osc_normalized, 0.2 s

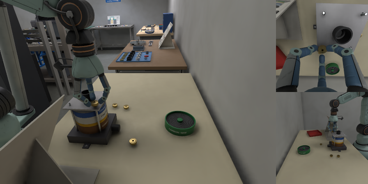R 333 3 177, -1 0 -100, 57 82 -1, 28, tips 0 -22 146, 18 11 146, -19 11 146. Base. Camera 500 -430 431, -4 88 -47, 100 2 -5

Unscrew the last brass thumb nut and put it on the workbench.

[0.001, -0.001, -0.028, -0.013, -0.011, -0.712, 0.58, 0.000, 0.000, 0.000, 0.000, 0.000, 0.000, 0.000, 0.000, 0.000, 0.000, 0.000, 0.000]
